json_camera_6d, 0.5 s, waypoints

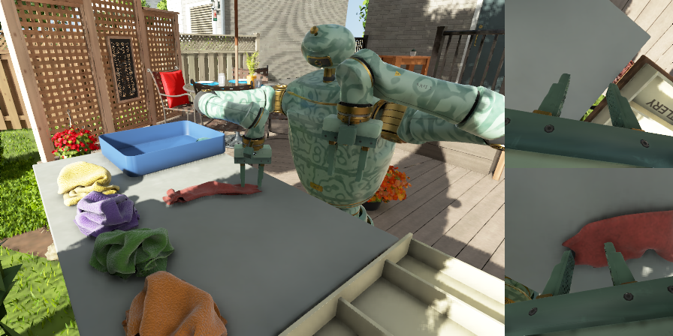R -4 46 923, -4 92 40, -100 0 -9, 42. L 206 10 646, -1 92 40, 86 21 -47, 50. Base. Camera 1232, 1 -92 -39
{"right": {"position": [-0.004, 0.046, 0.923], "rotation": [0.084, 0.400, -0.913, -0.996, -0.003, -0.093], "gripper": 0.042}, "left": {"position": [0.206, 0.010, 0.646], "rotation": [0.511, -0.335, 0.791, 0.859, 0.210, -0.466], "gripper": 0.050}, "base": [0.000, 0.000, 0.000]}

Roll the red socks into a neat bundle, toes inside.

{"right": {"position": [-0.004, 0.055, 0.927], "rotation": [0.093, 0.401, -0.912, -0.995, 0.002, -0.101], "gripper": 0.042}, "left": {"position": [0.206, 0.010, 0.646], "rotation": [0.511, -0.335, 0.792, 0.859, 0.210, -0.466], "gripper": 0.050}, "base": [0.000, 0.000, 0.000]}
